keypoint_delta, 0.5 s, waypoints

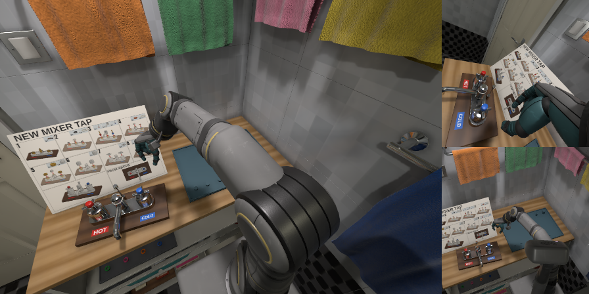R -217 397 357, -8 98 -16, -90 -1 43, 18, tips 13 18 104, 13 61 105, 5 36 63. Base. Camera 623, 0 69 72, 100 0 0

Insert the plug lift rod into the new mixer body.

R512493477516503540524503535t500500500i500499500m500501499 B500500500
